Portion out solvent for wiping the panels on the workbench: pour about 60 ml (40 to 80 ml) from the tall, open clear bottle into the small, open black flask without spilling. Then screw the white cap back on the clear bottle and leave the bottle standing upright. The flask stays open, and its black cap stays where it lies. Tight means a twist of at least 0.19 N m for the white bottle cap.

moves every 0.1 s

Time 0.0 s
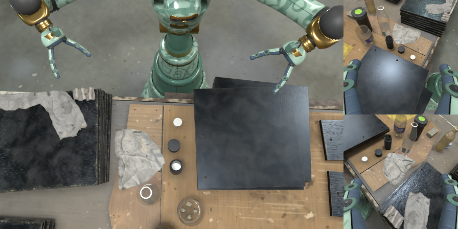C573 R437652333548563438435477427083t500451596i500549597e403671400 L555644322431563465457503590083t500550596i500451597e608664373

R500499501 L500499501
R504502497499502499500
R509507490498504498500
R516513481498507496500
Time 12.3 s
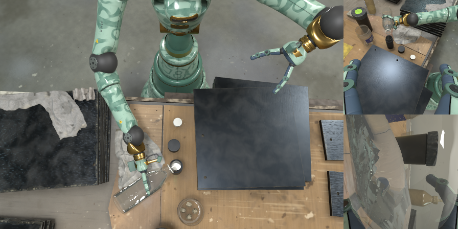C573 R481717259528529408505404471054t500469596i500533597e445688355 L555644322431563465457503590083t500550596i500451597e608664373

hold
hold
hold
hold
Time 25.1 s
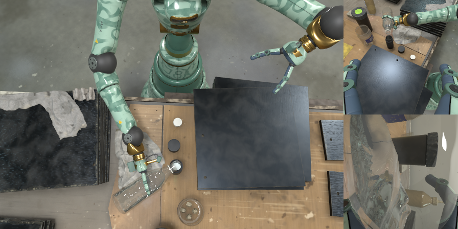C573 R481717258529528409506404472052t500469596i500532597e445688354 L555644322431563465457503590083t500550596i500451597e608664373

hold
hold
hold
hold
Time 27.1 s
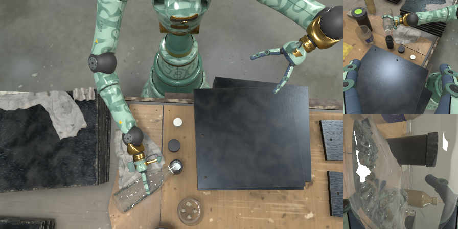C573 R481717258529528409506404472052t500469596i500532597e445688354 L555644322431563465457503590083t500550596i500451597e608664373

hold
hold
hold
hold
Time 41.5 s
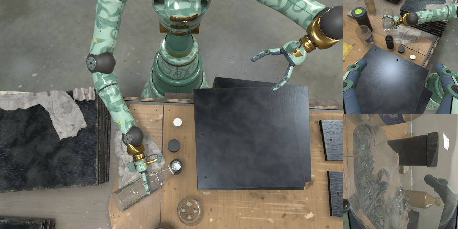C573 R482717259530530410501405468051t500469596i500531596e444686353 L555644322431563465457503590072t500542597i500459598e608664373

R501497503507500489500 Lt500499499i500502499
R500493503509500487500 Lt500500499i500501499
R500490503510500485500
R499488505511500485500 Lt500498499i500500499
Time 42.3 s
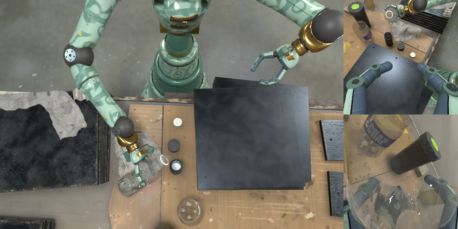C573 R481708268544538418461427445051t500469596i500531596e430677354 L552649322434567467457503590030t500525597i500483596e607664373

R495482539509504485500e473500524 L477532500505499490500
R495483540508503484500e475500525 L474537500506499489500
R495485540508503484500e478502527 L473540499506499488500
R495490540508504484500e482505528 L472541499506500488500i500497499
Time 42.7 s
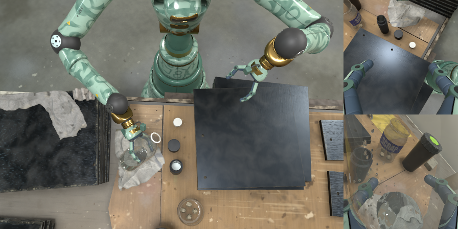C573 R480702283548538421444444439051t500469596i500531596e418678366 L542664322446579472456502590062t500537596i500464597e604667368

R496494539508504484500 L472541499507500488500
R496498539508504484500 L472541499507499488500
R495501540509504485500 L472541499506499488500
R495503540509504485500 L473541500506499487500
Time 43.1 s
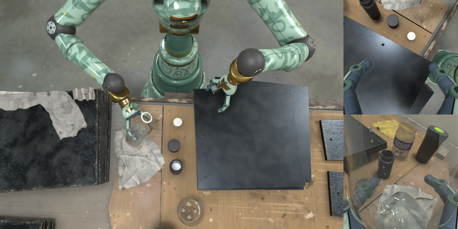C573 R477701303552536423428470438051t500470596i500531596e412681380 L529685321463591481456501590063t500537596i500463597e594674359

R496503539508504484500 L473541499506499487500
R496504539508504484500 L472542499507499488500
R496508538508504485500 L472541499507499488500e465518488
R497519530505502490500 L473541499506499488500e464516489
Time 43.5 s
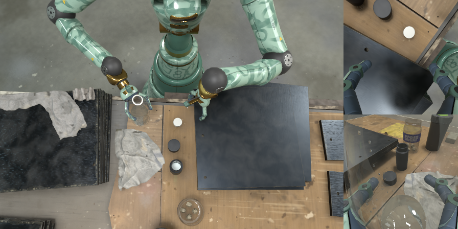C573 R476704317555533423421493440051t500470596i500531596e410682396 L518701320479597489455500589063t500537596i500463597e579682352

R498529520502501496500 L473541499506500488500e467509488
R499528512 L476537499506500489500e470502487
R500521507 L479532499505499491500
R501514505500500500500 L484524499504499493500
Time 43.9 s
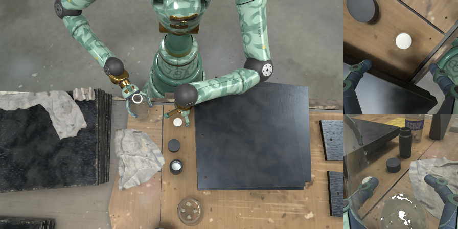C573 R475716323556532423420497440051t500470596i500531596e413687404 L507719319497600498454500589063t500537596i500463597e566684347

R501510504 L490516500502500496500
L496508501501500498500
R501502502
hold
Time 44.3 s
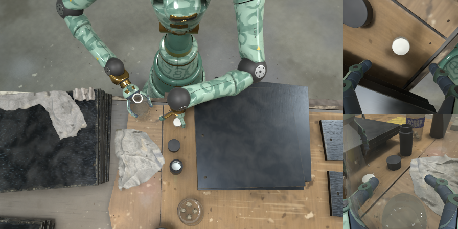C573 R475717324556532423420497440051t500470596i500531596e414688405 L505722319500600500454500589063t500537596i500463597e561685346

hold
hold
hold
L502498501
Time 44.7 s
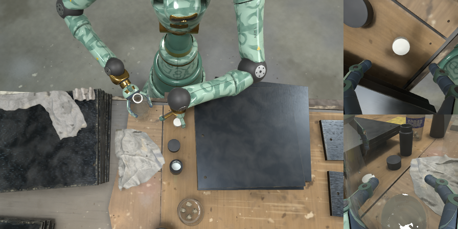C573 R475717324556532423420497440051t500470596i500531596e414688405 L505722319500600500454500589063t500537596i500463597e561685346

hold
hold
hold
L501505501t500494500i500505500
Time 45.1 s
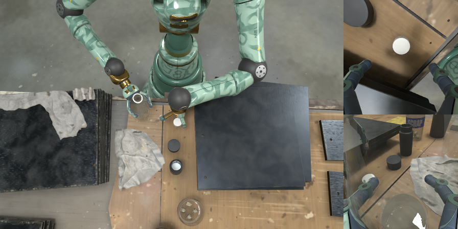C573 R475717324556532423420497440051t500470596i500532596e414688405 L505722319500600500454500589063t500537596i500463597e561685346

L501511501
L500514501i500505500
L500516501i500505500
L501516502
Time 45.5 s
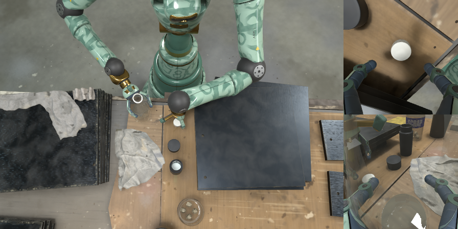C573 R475717324556532423420497440051t500470596i500531596e414688405 L505729319500600500454500589051t500531596i500469597e561687348

L501516501t500503500i500501500
L500516501t500492500i500516498
L500515501t500498500i500501500
L501512501t500489499i500515498
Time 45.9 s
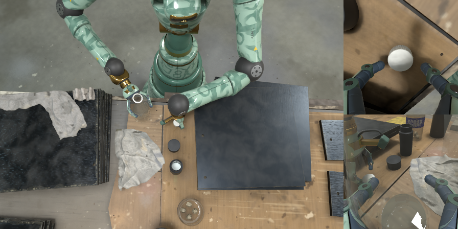C573 R475717324556532423420497440051t500470596i500531596e414688405 L505736320500600500454500589040t500528597i500476596e560689349

L501509501t500502500i500493501
L501508501
L501507501
L501504501
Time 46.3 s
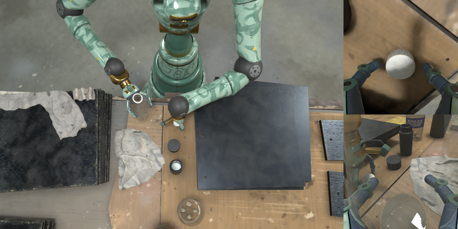C573 R475717324556532423420497440051t500470596i500531596e414688405 L505740320500600500454500589047t500529597i500471597e560690350

hold
hold
Lt500495500i500504500
hold
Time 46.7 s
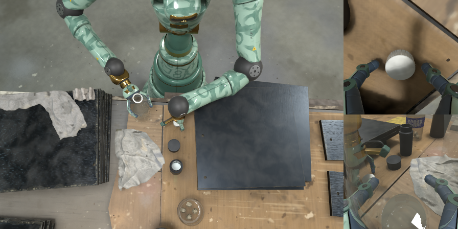C573 R475717324556532423420497440051t500470596i500532596e414688405 L505740320500600500454500589044t500527597i500472597e560690350

Lt500495500i500504500
Lt500495500i500505500
Lt500495500i500505500
Lt500495500i500505500
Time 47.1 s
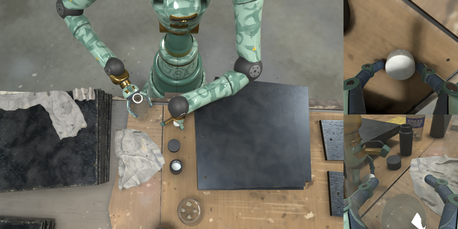C573 R475717324556532423420497440051t500470596i500531596e414688405 L505740320500600500454500589033t500521597i500477597e560690350

Lt500494500i500506500
Lt500494500i500506500
Lt500493498i500511497
Lt500479490i500531484
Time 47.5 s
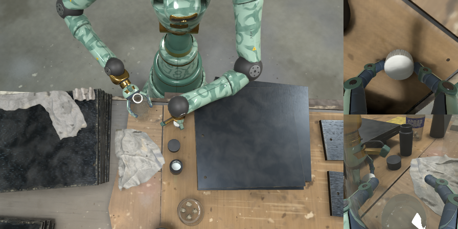C573 R475717324556532423420497440051t500470596i500531596e414688405 L505740320500600500454500589027t500518597i500480597e560690350

Lt500469479i500543466
Lt500466475i500544460
Li500544459
hold
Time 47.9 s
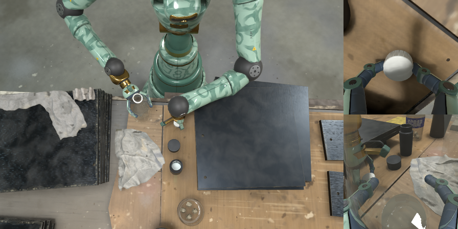C573 R475717324556532423420497440051t500470596i500531596e414688405 L505740320500600500454500589024t500516595i500480596e560690350

Lt500468477
hold
hold
L500493501
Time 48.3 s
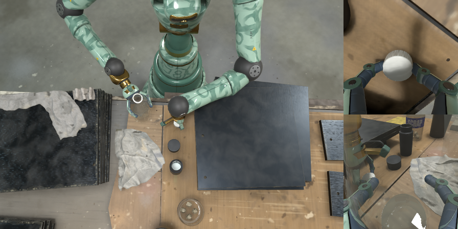C573 R475717324556532423420497440051t500470596i500531596e414688405 L505739320500600500454500589024t500515595i500479596e560690350

L500486501
L500480501
L500474501500499500500
L499469501500492500500e500496496
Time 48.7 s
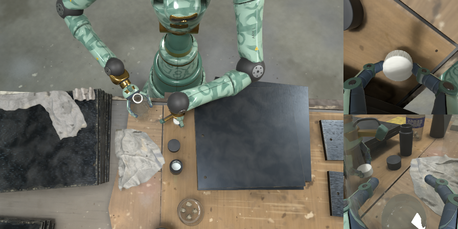C573 R475717324556532423420497440051t500470596i500531596e414688405 L504730320500600500452500588024t500515595i500479596e561687348

L499466501500482500500e498496495
L499465501500469500500e501486488
L499465501500457500500e505475482
L499465501500452500500e506468479
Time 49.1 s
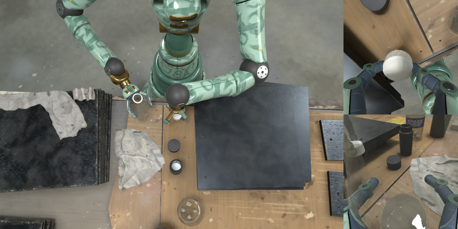C573 R475717324556532423420497440051t500470596i500531596e414688405 L503715320500600500415500553024t500515595i500479596e561681343

L499465501500451500500e505468481
L500465501500450500500e503468484
L500465501500450500500e503466485
L499465502500450500500e502466487
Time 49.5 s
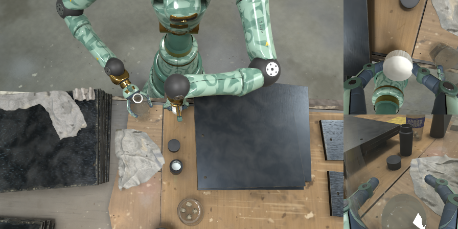C573 R475717324556532423420497440051t500470596i500532596e414688405 L503700320500600500402500481024t500515595i500479596e563667336

L498465502500450500500e500467489
L495466502500451501500e495467490
L490468503500451501500e491472492
L483473504500450500500e482472492
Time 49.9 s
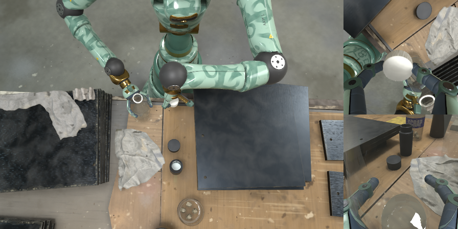C573 R475717324556532423420497440051t500470596i500532596e414688405 L499686321500600500440500420024t500515595i500479596e562653332

L476478506500450500500t500469478i500545458e475477493
R500501501501500500500 L472482507500451500500
R501501501 L471484507500451500500e470483497
L470487507500450500500e472484499
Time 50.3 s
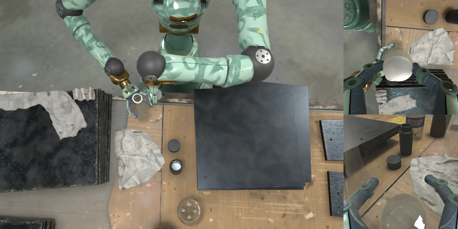C573 R475717324556532424420498440051t500470596i500532596e413687405 L487678323501600500510500400024t500515595i500479596e550644329

L471491507500450501500e470490500
Re500500498 L474497506500451501500
L478502506500452500500
L484503504500458500500
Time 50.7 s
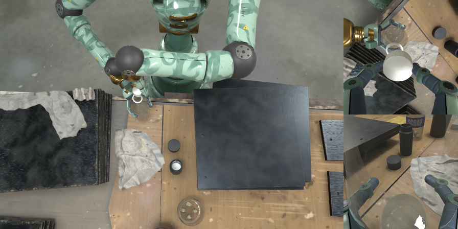C573 R475717324556532424420498440051t500470596i500532596e414687405 L475678325501600500573500432024t500515595i500479596e539641330

L490503503500468501500
L496500502500482501500
hold
L501499501
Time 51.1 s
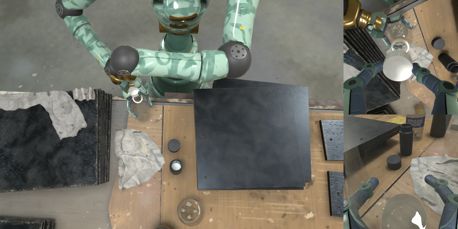C573 R475717324556532424420498440051t500470596i500532596e414687405 L473678326500600500587500450024t500515595i500479596e536642330

hold
hold
R500501502499500500500 L501500503
R499501503498500499500 L501500504
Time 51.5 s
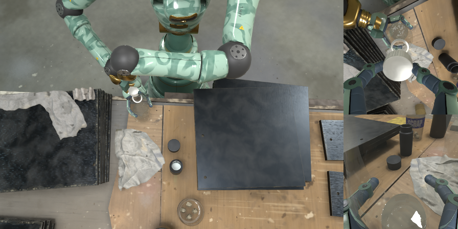C573 R475717324556531423420497440051t500470596i500532596e414687405 L473678326500600500587500450024t500515595i500479596e536642330

R498501504498500499500 L500499505
R498501504498500499500 L500499505
R499500504498500499500 L501499505
R499500503 L501499504
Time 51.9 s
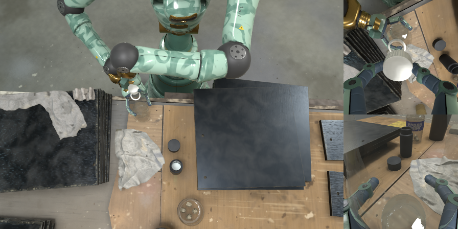C573 R474717325557527422420497440051t500470596i500532596e414688408 L473678328500600500586500450024t500515595i500479596e536642330

hold
R500500502500500500500
hold
hold
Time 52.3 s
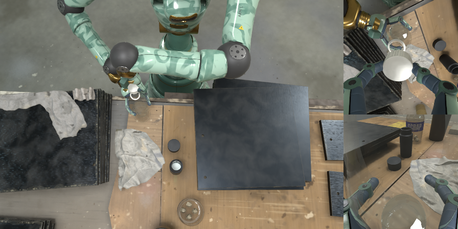C573 R474717325557527422420497440051t500470596i500532596e414688408 L473678328500600500586500450024t500515595i500479596e536642330

L500506501
L499513502
L499516502
L500516502
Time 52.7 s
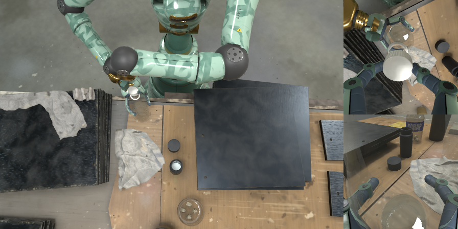C573 R474717325557527422420497440051t500470596i500532596e414688408 L472683328500600500586500450024t500515595i500479596e535644331

L500513501t500469479i500544457
L500509501
L501507501
L501506501
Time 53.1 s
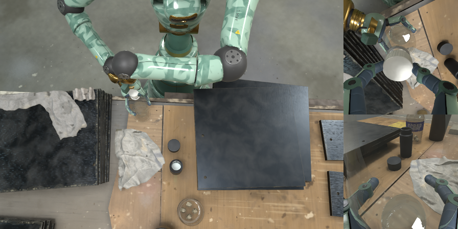C573 R474717325557527422420497440051t500470596i500532596e414688408 L472688328500600500586500450024t500515595i500480596e535647331

L501505501
L501504501
L502503501
L502501501500502499500
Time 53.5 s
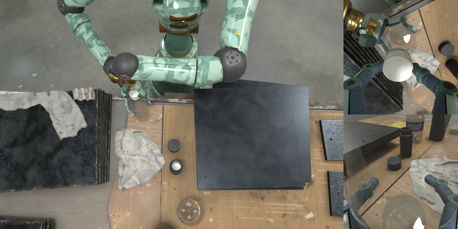C573 R474717325557527422420497440051t500470596i500532596e414688408 L472690328500600500586500449024t500515595i500479595e535648331

L501500501500515499500
L501500500499531500500i500544459
L501501500499543500500
L500501500500549500500
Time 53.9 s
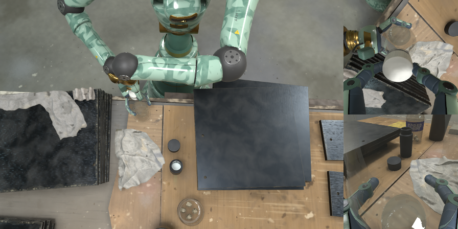C573 R474717325557527422420497440051t500470596i500532596e414688408 L472690328500600500552500415024t500515595i500479595e535647331

L500500501500552500500
L500500501500553500500
L500501502500554500500
L500501502500554500500
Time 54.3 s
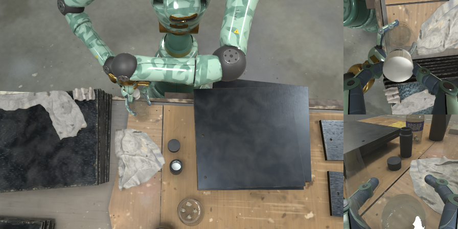C573 R474717325557527422420497440051t500470596i500531596e414688408 L471690328500600500485500401024t500515595i500480595e534646331

L500501502500553500500
L500501502499553500500
L500501503499553500500
L501501503500553500500
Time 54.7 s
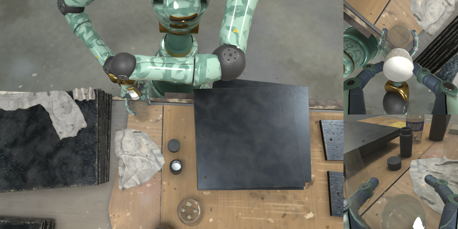C573 R474717325557527422420497440051t500470596i500531596e414688408 L471690328500600500414500449024t500516595i500480595e534645331

L501501503500553500500
L501501503500553500500i500544461
L501501503500553500500
L502501503500553500500
